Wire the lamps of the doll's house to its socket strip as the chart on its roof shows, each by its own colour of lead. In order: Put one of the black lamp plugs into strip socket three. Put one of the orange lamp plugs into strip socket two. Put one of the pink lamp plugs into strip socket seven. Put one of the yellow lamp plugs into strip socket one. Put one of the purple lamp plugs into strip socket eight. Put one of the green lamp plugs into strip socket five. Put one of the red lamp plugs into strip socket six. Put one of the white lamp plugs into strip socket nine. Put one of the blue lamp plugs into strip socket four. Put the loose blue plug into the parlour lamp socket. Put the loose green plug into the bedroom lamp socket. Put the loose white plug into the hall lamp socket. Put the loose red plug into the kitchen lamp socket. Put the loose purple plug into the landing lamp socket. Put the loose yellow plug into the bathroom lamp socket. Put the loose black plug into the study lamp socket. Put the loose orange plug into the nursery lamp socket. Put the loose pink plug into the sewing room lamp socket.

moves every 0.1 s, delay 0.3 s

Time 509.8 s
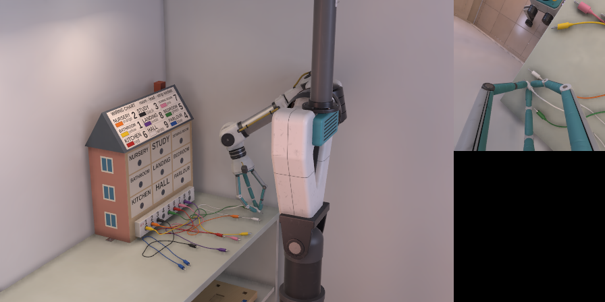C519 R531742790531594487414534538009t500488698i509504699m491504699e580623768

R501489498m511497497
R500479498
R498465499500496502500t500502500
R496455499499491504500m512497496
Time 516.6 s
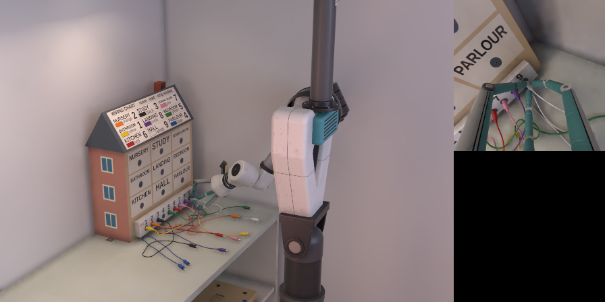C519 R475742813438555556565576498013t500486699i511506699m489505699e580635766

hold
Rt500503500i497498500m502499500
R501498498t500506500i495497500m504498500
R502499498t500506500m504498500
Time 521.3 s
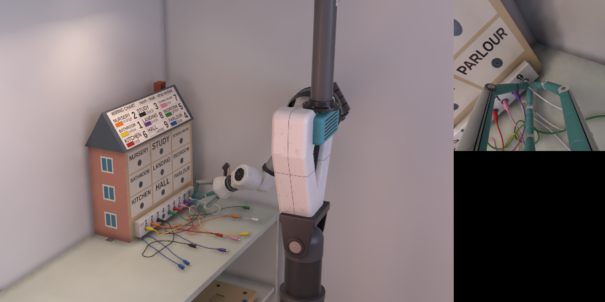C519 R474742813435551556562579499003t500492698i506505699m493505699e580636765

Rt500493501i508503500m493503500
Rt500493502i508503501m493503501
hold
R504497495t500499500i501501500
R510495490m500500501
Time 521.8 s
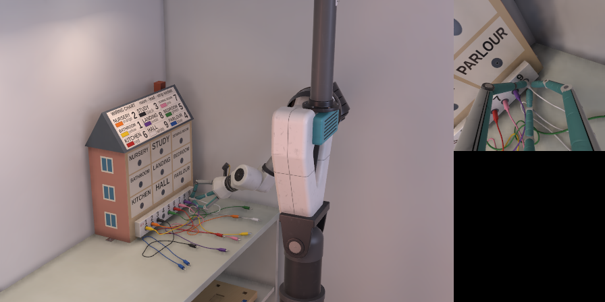C519 R474742813435551556562579499014t500486699i511507699m489507699e580637765

R516492478t500501500
R519489464m501500500
R516487451494504502500
R510486446484510505500
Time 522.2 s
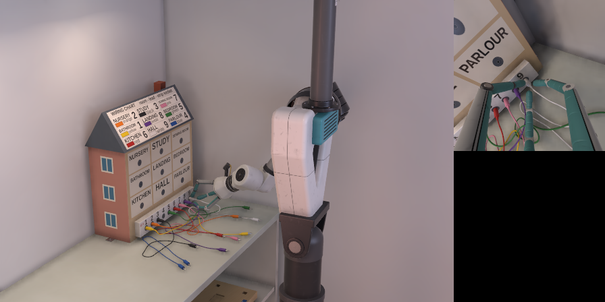C519 R476741812435551556562579499020t500484699i514508699m486508700e581636765

R503487447474517508500
R499489452468522510500e506491501
R496491456465526511500e501491502
R495491460464529510500e499493502
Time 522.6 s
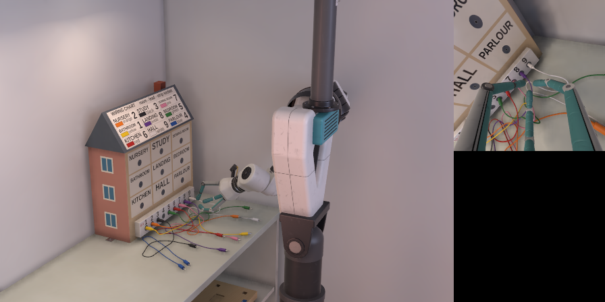C519 R481737795437555555558580486019t500484700i514508699m487508700e588633765

R494491461464531509500
R493492461465532508500
R493493461466534507500
R492493461468535505500
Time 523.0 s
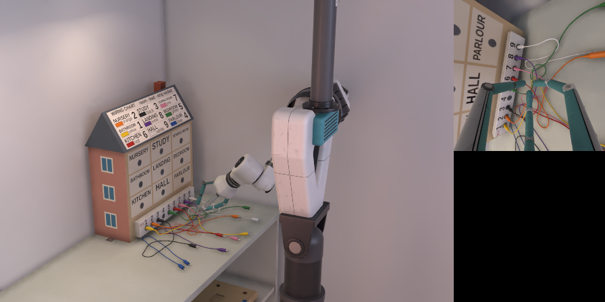C519 R480736780445570547535570437019t500484700i514508699m487508700e589630765

R491493460469536504500
R490494460471537502500
R490495460472538501500
R489495460473539499500
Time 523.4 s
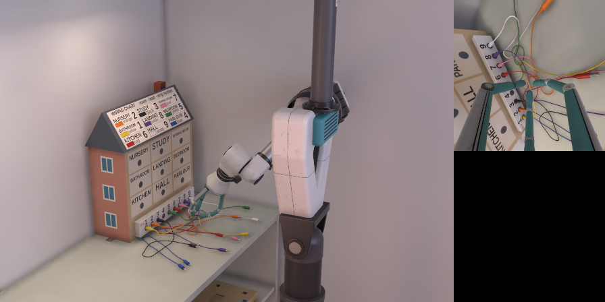C519 R478734767455581537501542409019t500484700i514508699m487508700e585631766

R489496460475540498500e471503501
R489496461476542497500
R489496462478543495500
R489497463479543494500
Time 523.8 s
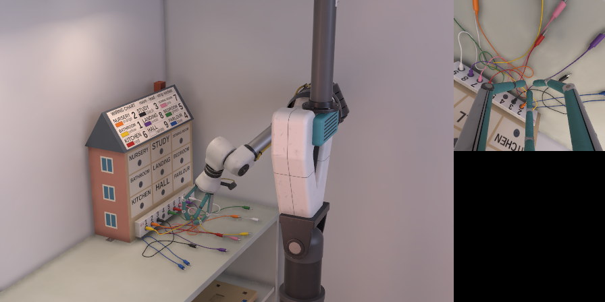C519 R475734751468592523452505413019t500484700i514508699m487508700e577633767

R489498463481544492500
R489498463482544491500
R488499464484545489500e466507494
R489499466485546488500
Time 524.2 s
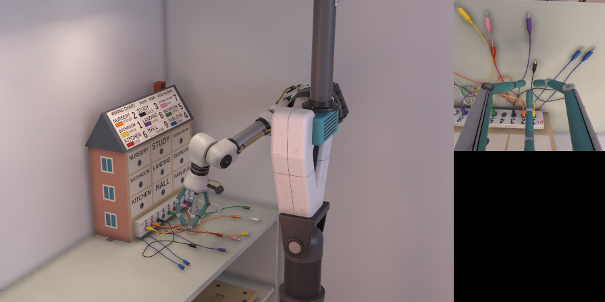C519 R471733737482598510414489450019t500484700i514508699m487508700e565635766

R489500468487546486500
R489501469488547484500
R490502469490547482500
R490503470492547480500e468509487
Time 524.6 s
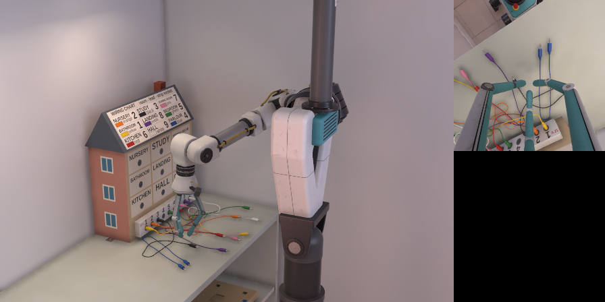C519 R468733724497600495400497505019t500484700i514508699m487508700e553638764

R491505470494542480500
R492506472496536482500
R495508475498526487500
R498510479499515493500
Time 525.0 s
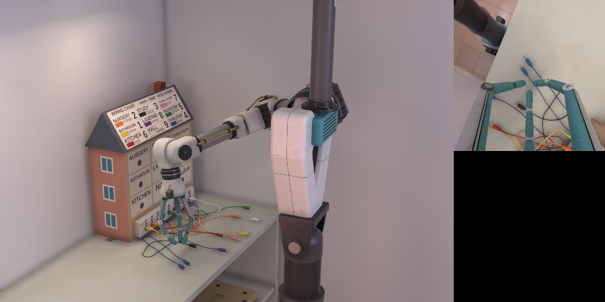C519 R465735712512597480421522557019t500484700i514508699m487508700e541643760

R501510485500506497500
R502508491
hold
R501502498
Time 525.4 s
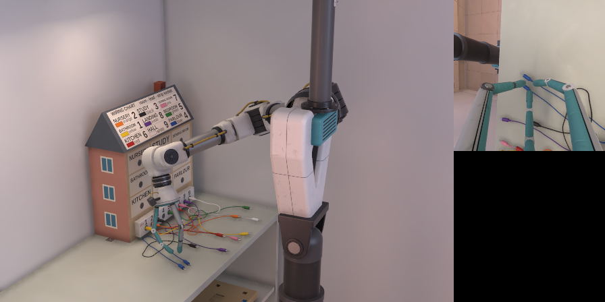C519 R464738704520594472445534577019t500484700i514508699m487508700e533646755

hold
hold
hold
hold
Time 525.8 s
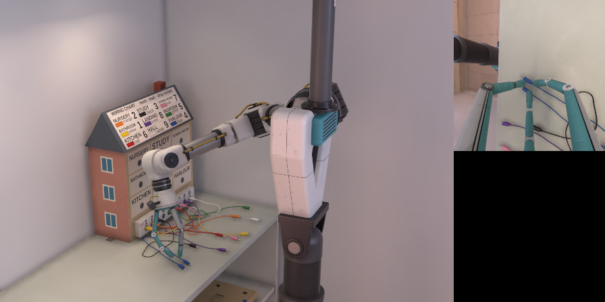C519 R464740702520594472446534577019t500484700i514508699m487508700e532648754

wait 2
R504506496
R506514494500501500500
R507518493
R505516493
R503511495
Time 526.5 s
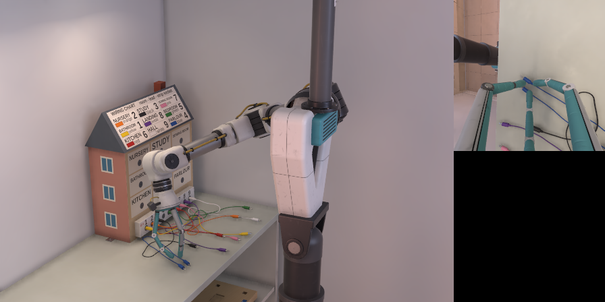C519 R465741702520594472446534577019t500484700i514508699m487508700e532648754

R502508496
R502503497
R503501497
R503499497m499500500
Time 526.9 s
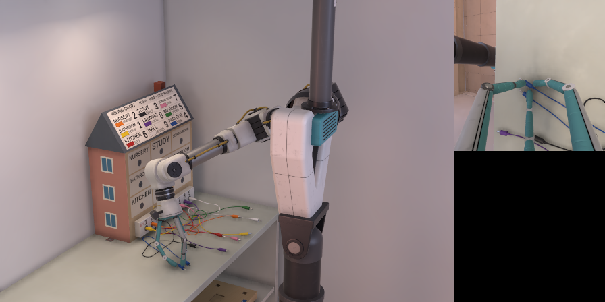C519 R466747700520594472447534577019t500484700i514508699m487508699e533651753

R503500496
hold
hold
hold
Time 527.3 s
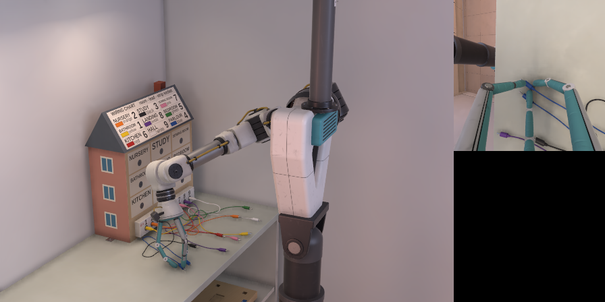C519 R467747700520594472447534577019t500484700i514508699m487508699e533652753

R500499498500498500500i498499500m502499500
R500499498500497500500i496498500m504498500
R501500497m504498500
Ri496498500m504498500
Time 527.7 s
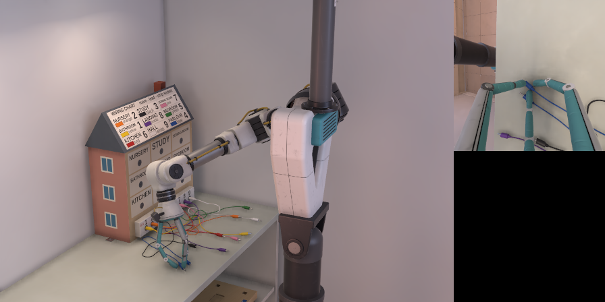C519 R467747699520594472447534577019t500484700i514508699m486508699e534652753

Ri496497500m501500500
R501499498t500504499i496498499m504498499
R501498498t500508497i492495496m509495496
R501496498i492495496m510494496
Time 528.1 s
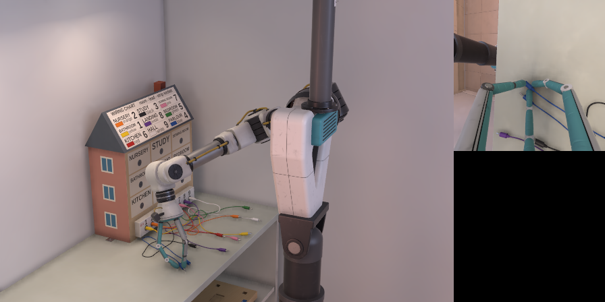C519 R467747699521594472445534576014t500484700i510506700m489506700e533652753

R501493498t500508497i489494495m512493495
R501490498t500508498i488494495m513493495
R501486497t500508498i486494494m514493494
R501484497i485494494m515494494
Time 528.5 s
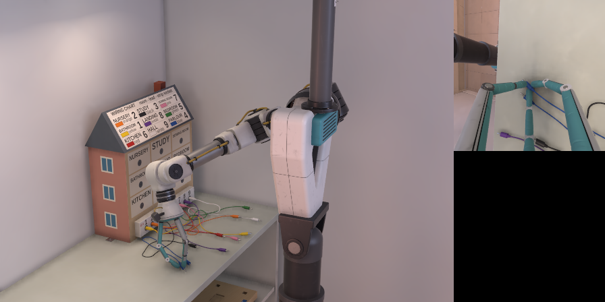C519 R467747698521594472445534576010t500488698i510505699m490505699e533652753

R501487497t500506498
Rm516494494
R501497498
Rm516495494
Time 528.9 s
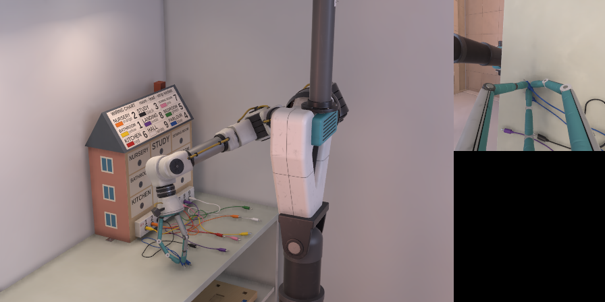C519 R467742698520594473445534576008t500490698i509505699m491504699e534650754

hold
R501498499i486495495m515495495
R501490499e500493503
R501480500500499501500t500505499i486496495m514496495
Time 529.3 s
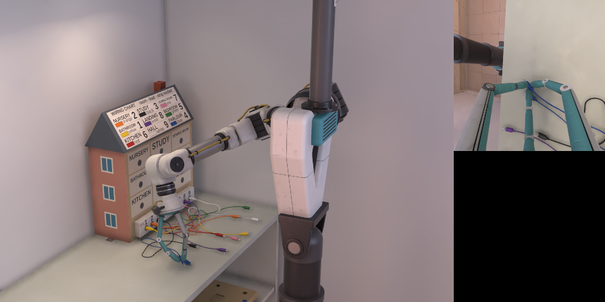C519 R468741698521594473445534576008t500490698i509505699m491504699e534650754

R502467504500496503500
R503458509500492505500
R506454514500483510500t500504499i486496495
R507455519501474514500
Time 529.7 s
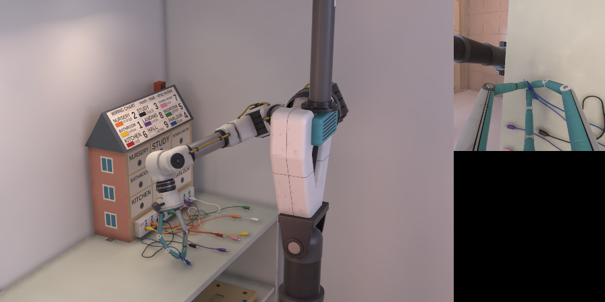C519 R468737698520594473444534575008t500490698i509505699m491505699e534648755

R508461521502465517500t500503499
R508468523504461518500m515496494e528479514
R507475524505458517500i486497495e527481512
R507479525507457515500e525483510
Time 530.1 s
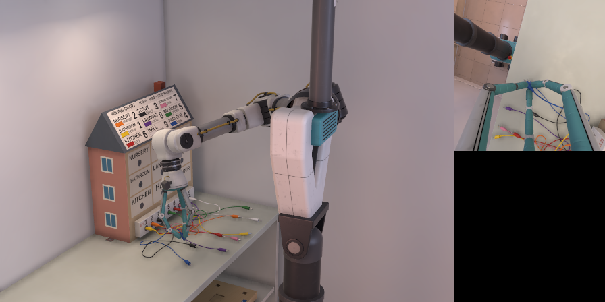C519 R469722704513597477424524560008t500490698i509505699m491505699e540640760

R507484525509456511500e521486508
R506487526512456508500m515497494
R505490526515456505500t500502499
R505493527519456504500
